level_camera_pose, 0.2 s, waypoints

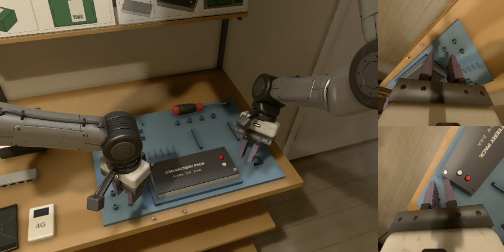R 175 603 525, -27 85 -46, -86 0 50, 16. L -109 594 402, 0 100 0, -83 0 55, 30. Base. Camera 688, 3 69 72, 100 -4 0
R544651381473585454414500550016 L473648351500600500417500555030 B500500500

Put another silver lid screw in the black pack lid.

R547650385492598483408499539016 L482652345500600500404500529030
